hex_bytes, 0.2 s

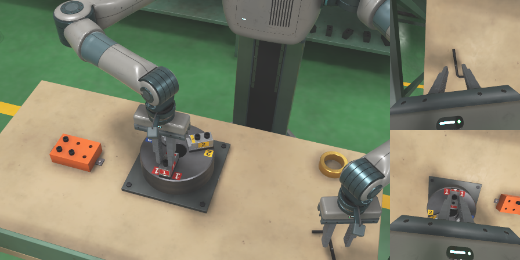R -85 1002 796, 0 100 0, -95 0 30, 21. L 344 1093 606, 0 100 0, -100 0 -2, 44. Base. Camera 1137, -1 75 67, 100 1 0

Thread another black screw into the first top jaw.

8FC7B8801800800800DAF7FA7FB7FC800800800A84800800800
